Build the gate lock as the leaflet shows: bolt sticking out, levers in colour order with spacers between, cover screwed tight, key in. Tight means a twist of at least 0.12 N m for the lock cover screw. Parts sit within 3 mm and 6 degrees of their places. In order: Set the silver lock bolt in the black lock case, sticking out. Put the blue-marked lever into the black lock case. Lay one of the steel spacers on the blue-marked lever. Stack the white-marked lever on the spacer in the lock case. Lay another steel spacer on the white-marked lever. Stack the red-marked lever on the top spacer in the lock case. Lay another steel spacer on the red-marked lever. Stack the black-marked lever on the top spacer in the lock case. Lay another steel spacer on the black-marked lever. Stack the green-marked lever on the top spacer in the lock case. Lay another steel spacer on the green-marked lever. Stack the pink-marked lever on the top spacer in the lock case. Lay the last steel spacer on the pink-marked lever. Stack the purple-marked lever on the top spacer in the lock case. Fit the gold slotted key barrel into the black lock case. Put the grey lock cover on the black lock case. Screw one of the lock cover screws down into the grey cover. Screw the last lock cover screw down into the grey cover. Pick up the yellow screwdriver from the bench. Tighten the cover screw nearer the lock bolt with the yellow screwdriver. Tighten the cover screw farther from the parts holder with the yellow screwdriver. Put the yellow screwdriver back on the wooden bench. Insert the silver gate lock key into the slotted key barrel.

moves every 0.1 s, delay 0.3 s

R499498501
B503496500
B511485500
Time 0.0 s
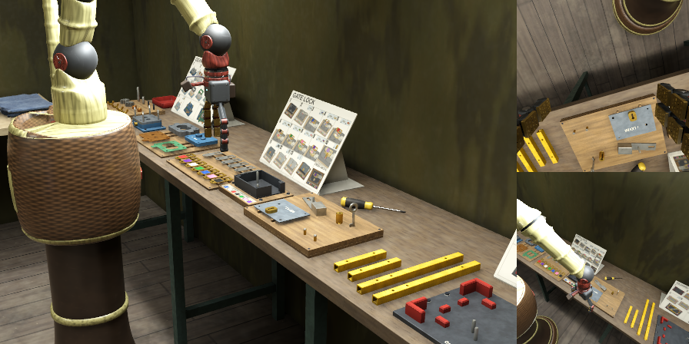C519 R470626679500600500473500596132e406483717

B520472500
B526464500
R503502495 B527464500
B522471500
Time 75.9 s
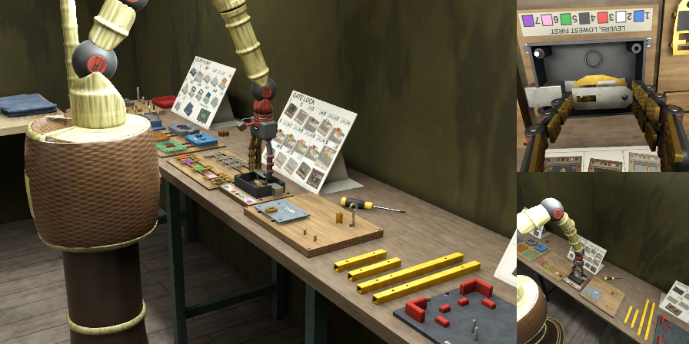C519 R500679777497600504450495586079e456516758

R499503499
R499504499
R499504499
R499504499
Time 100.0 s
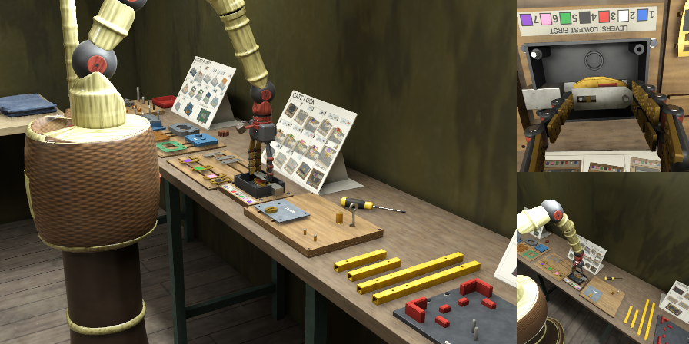C519 R499682777499600502450497586079e456518759

R499503499500500500510
R499501499500500500505
hold
hold
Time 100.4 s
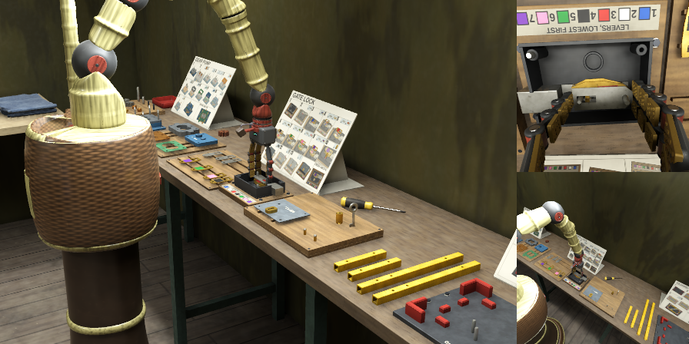C519 R499685778499600502450497586079e457520760

hold
R499498499
hold
hold
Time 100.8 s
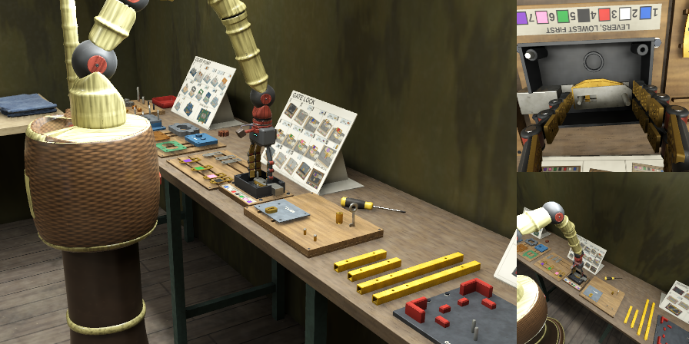C519 R499685777499600502450497586083e457520760

R499488499
R498478499500499500510
R496473501500495499500
R490478503500489500500
R483486507500480500500
R477493512500471500500
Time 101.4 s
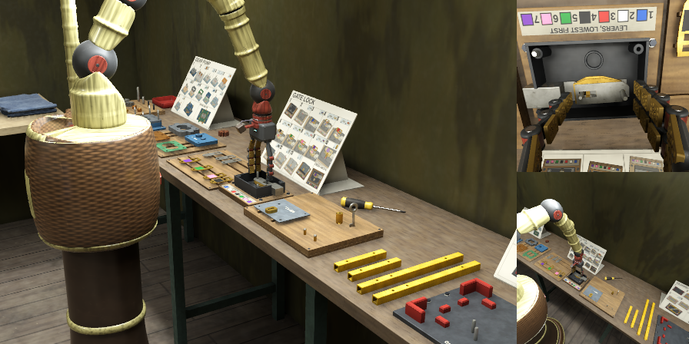C519 R499678778499600502447498585084e454515759

R470498514500464500500
R468498516500460500500
R467499515500459499500
R467498516500459499500
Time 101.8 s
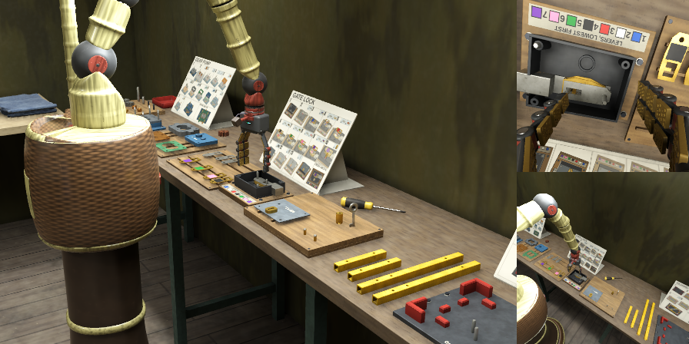C519 R490675782499600501420498560094e448511762

R466499515500459500500
R468498516500459500500
R469501515500461500500
R472505513501465500500
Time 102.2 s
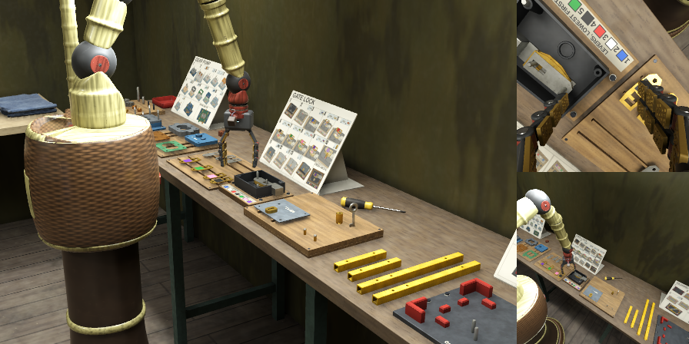C519 R478675788499600500401499513094e443510767

R478515510501473500500
R485524506501482500500
R491527502500490500500
R498521501
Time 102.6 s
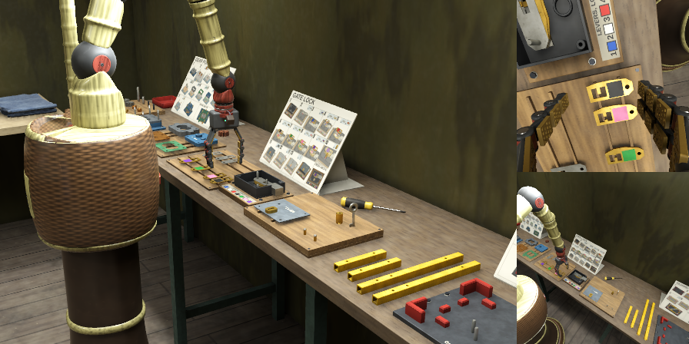C519 R466678795500600500409500458094e437510774

R499511499
hold
hold
hold
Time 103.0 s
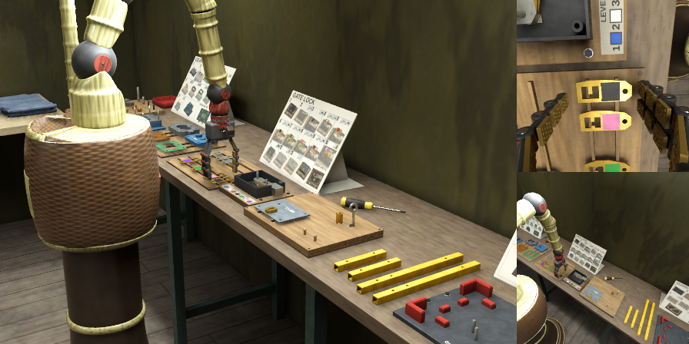C519 R464687796500600500414500450093e440517778

hold
R500503500
R499508499
R499510498
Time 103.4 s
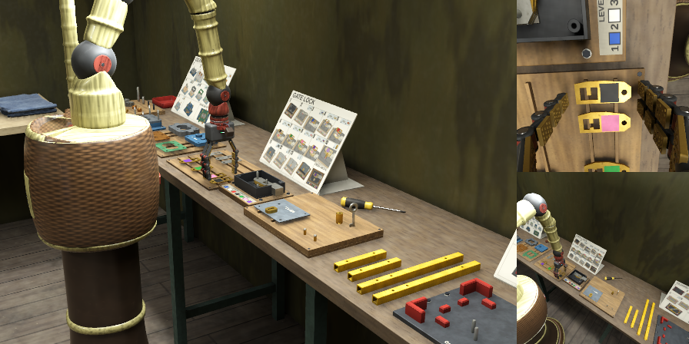C519 R464687796500600500413500450094e440517778

R499508498
R499504498
hold
hold
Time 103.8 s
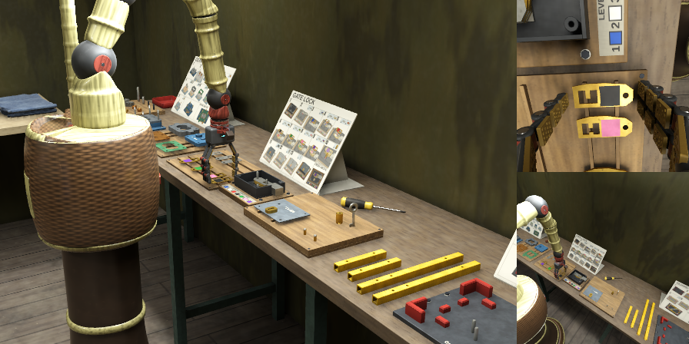C519 R464691796500600500413500450094e442520779

R499498499501500500477
hold
R500499499500500500500
hold
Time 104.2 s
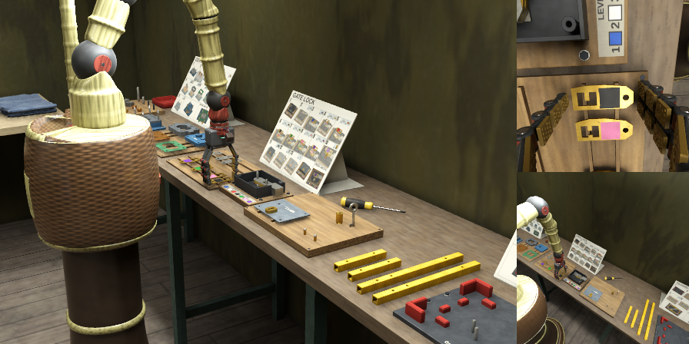C519 R464692796500600500413500450093e442521779

hold
hold
hold
hold
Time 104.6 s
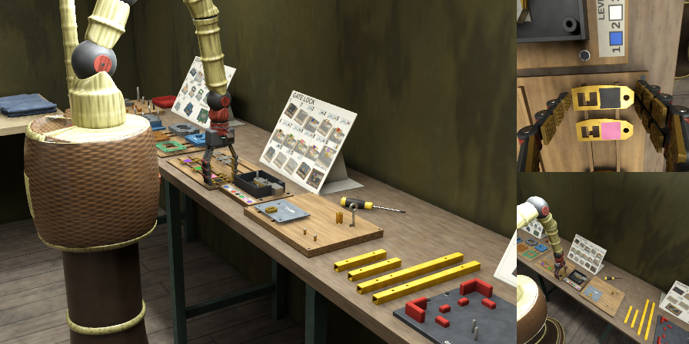C519 R464692796500600500413500450082e442521779

hold
hold
hold
hold
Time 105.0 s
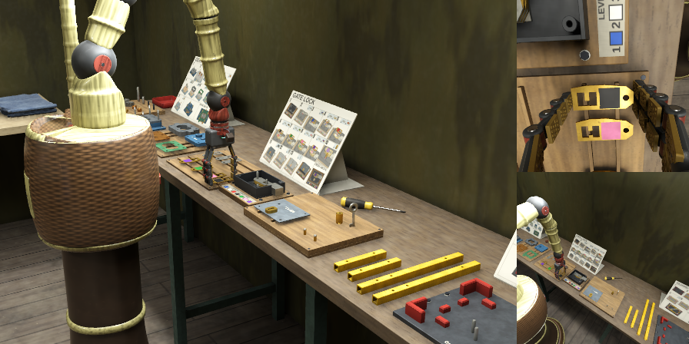C519 R464692796500600500413500450081e442521779

R499489499
R499478499
R500466499
R501462497500502500500
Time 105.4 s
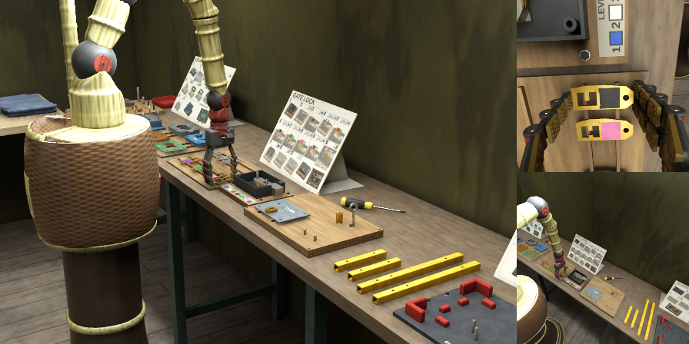C519 R464691795500600500413500450081e442520779

R506468495500509500500
R513478492500517501500
R520489489500525501500
R526495486500531500500
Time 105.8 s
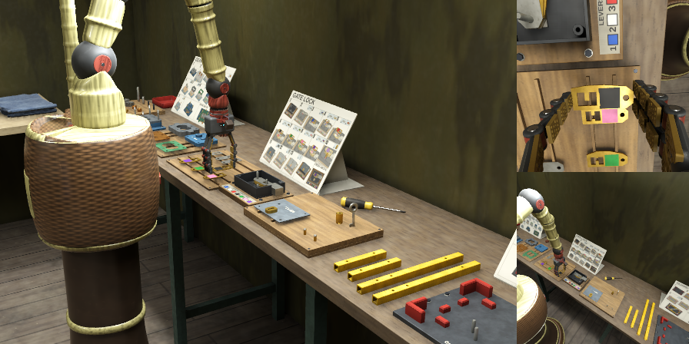C519 R465677795501600500411501454081e436509774

R527499484500534500500
R527499484500535500500
R527498485500535500500
R527499485499535500500
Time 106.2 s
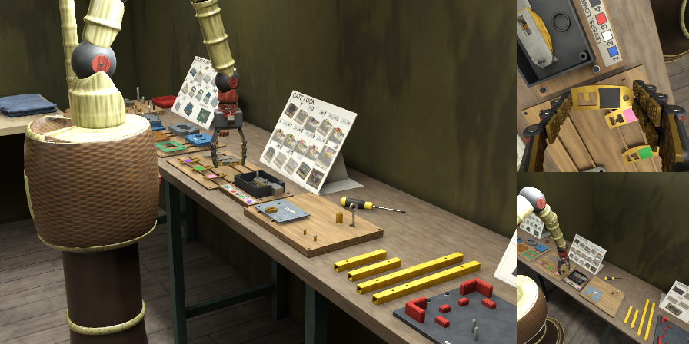C519 R474675790499600501400500493081e440509769

R527499484499535500500
R528499485500535499500
R527498485500535499500
R526499485500534500500
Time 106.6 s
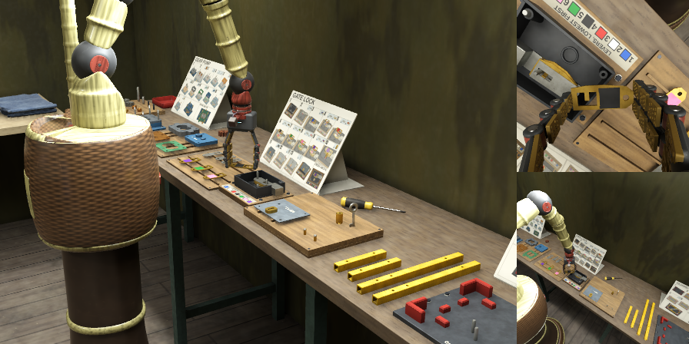C519 R484676785499600500407499536081e445510766

R522499486500529500500
R518501489500523500500
R511504493500514499500
R505508496500507499500
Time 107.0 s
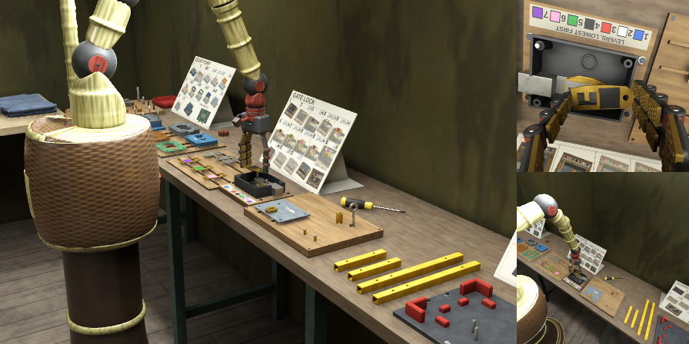C519 R496676779499600501438499578081e451513760

R500506498500503499500
R500501499500501500500
hold
hold
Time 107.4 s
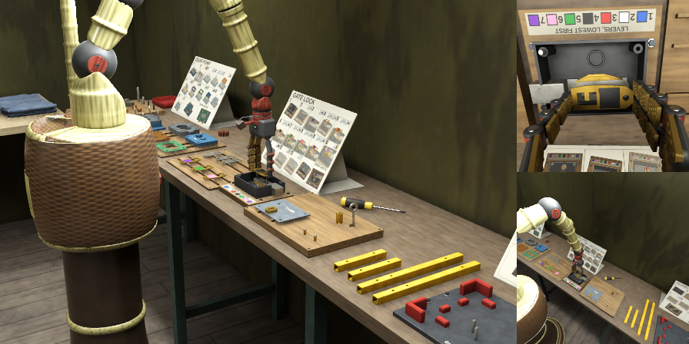C519 R500679777500600501449499586081e454516759

hold
R499500499
R498501499
R498503499
R498503499
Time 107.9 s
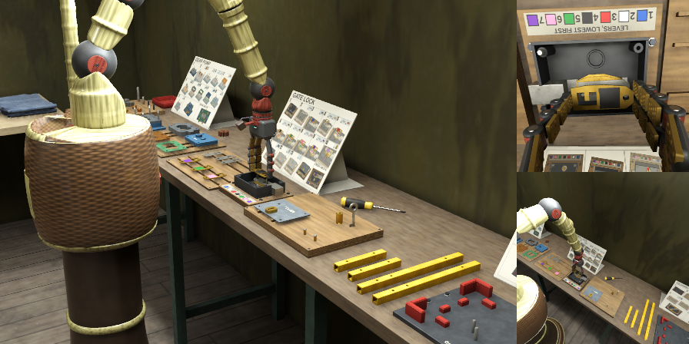C519 R500679777500600501449499586081e454516760

R499504499
R499504498
R499504498
R499504499
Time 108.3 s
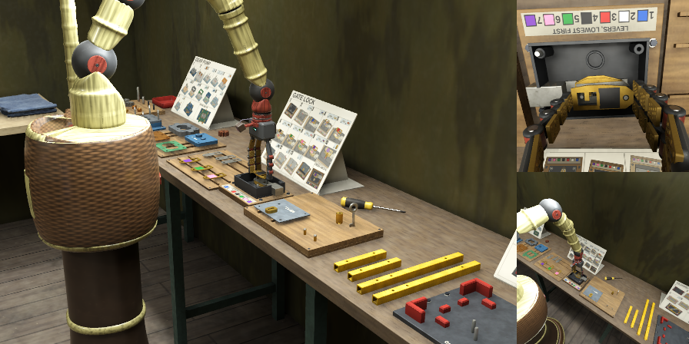C519 R499681777500600501450499586081e455518760

R499504499
R499504499
R499503499500500500510
R499502499500500500505
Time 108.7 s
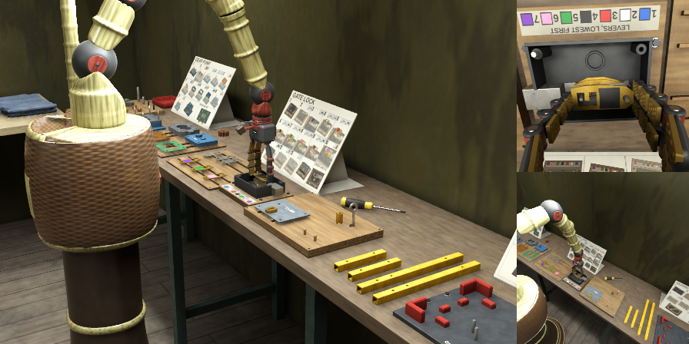C519 R499683777500600501449499586081e456519760

hold
hold
hold
hold
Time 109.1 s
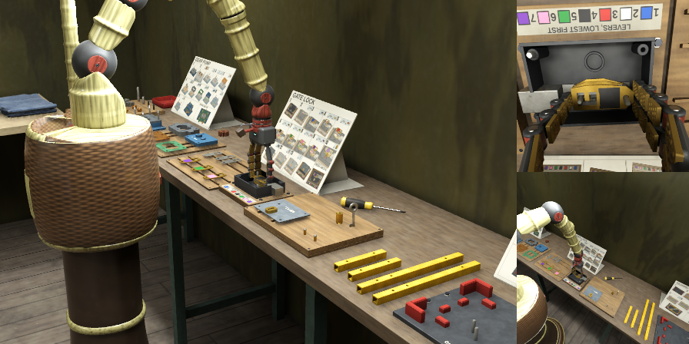C519 R499685777500600501449499586081e456521761

hold
hold
hold
hold
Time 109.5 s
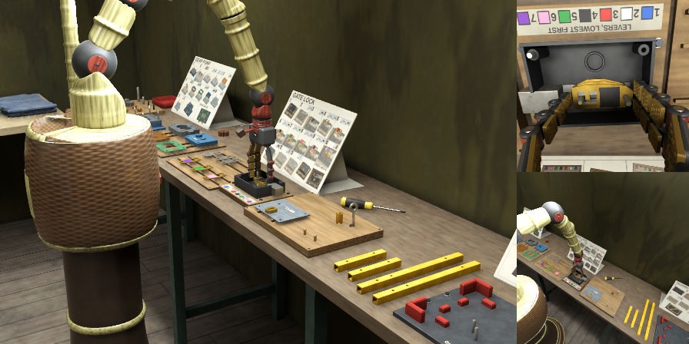C519 R499685777500600501449499586085e456521761

R499488499
R499478500500499500505
R497473505500496499500
R493478511500492500500
R489486524500485500500
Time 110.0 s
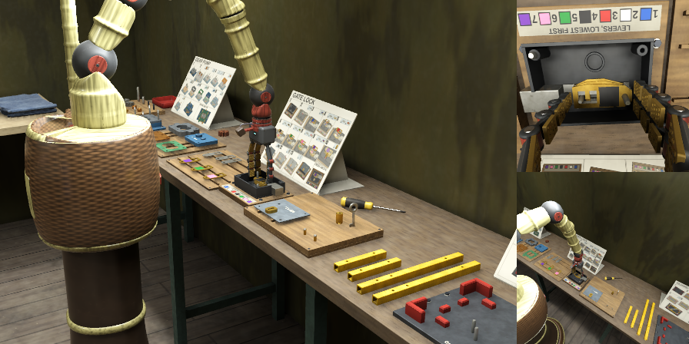C519 R500681778500600501449499586086e455518760

R486493535500478500500
R480498547500470500500
R477498554500466500500
R475498558500463500500
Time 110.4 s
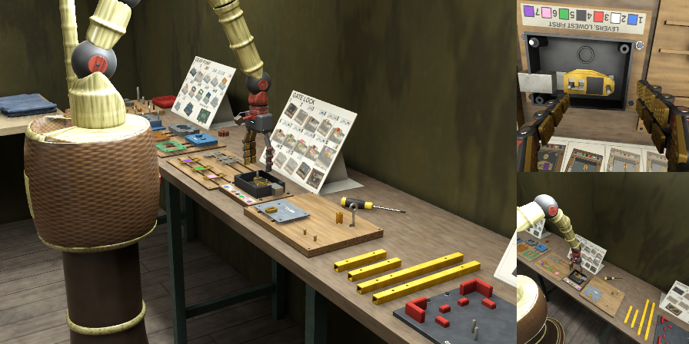C519 R496675784500600501437500577091e451513762

R475498559500463500500
R475498559501463501500
R475498559501463501500
R476498558501463500500
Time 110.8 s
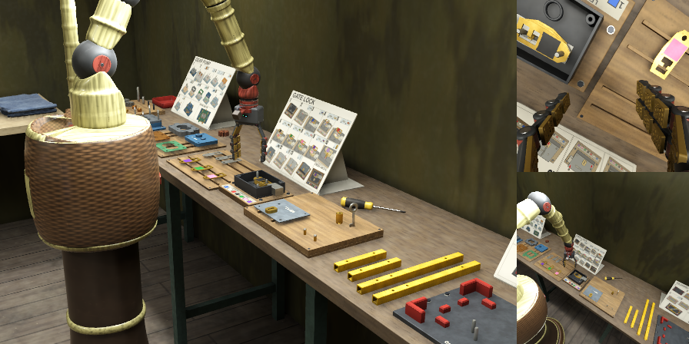C519 R486675810500600499406501533091e443515779

R476498557501463500500
R478500551501467500500
R482504544502472500500
R486515531501480501500
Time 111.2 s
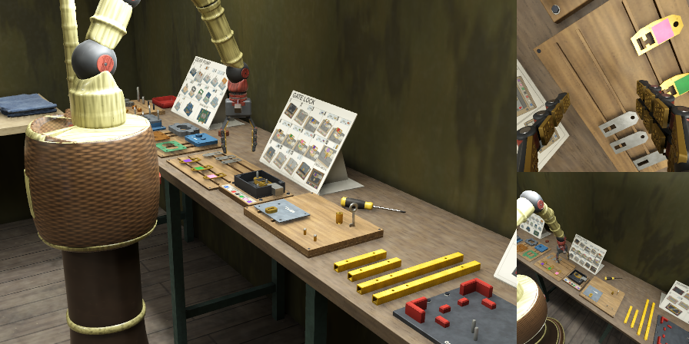C519 R476675834500600499402500481091e436518792

R491524520501487501500
R496526509501493500500
R498520503
R499510499
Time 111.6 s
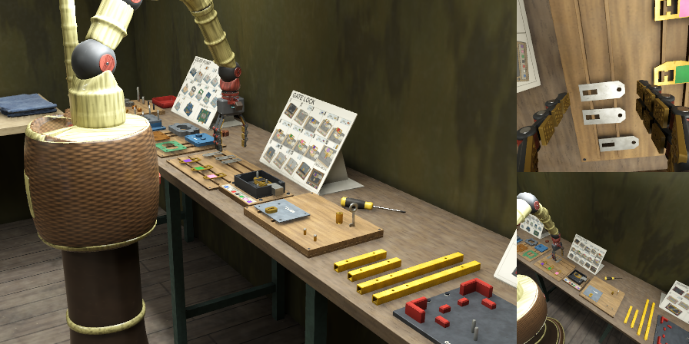C519 R471681848500600499412499452091e433525801

hold
hold
hold
hold
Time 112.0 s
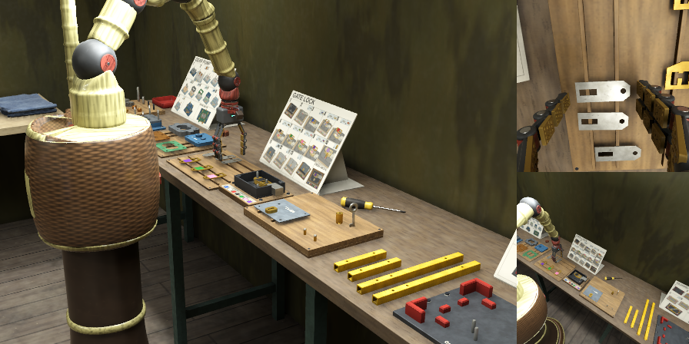C519 R470687850500600500414500450091e434529803

R500504499
R500509498
R500511498
R500509498
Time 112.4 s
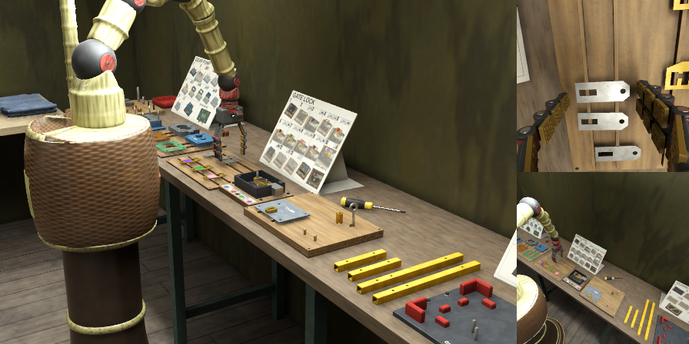C519 R470687850500600500414500450091e434530804

R499505498
hold
hold
R500497499500500500478
